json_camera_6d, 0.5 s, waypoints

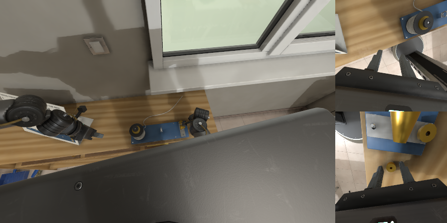R 179 113 866, 0 45 89, -47 -79 39, 42. L -357 112 634, 18 35 92, 90 32 -29, 46. Base. Camera 848, 0 -44 -90
{"right": {"position": [0.179, 0.113, 0.866], "rotation": [-0.882, 0.422, -0.211, -0.472, -0.789, 0.394], "gripper": 0.042}, "left": {"position": [-0.357, 0.112, 0.634], "rotation": [0.395, -0.881, 0.259, 0.901, 0.318, -0.295], "gripper": 0.046}, "base": [0.000, 0.000, 0.000]}

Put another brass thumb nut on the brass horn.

{"right": {"position": [0.180, 0.111, 0.859], "rotation": [-0.885, 0.417, -0.209, -0.466, -0.792, 0.395], "gripper": 0.000}, "left": {"position": [-0.357, 0.112, 0.634], "rotation": [0.396, -0.880, 0.260, 0.902, 0.321, -0.289], "gripper": 0.046}, "base": [0.000, 0.000, 0.000]}
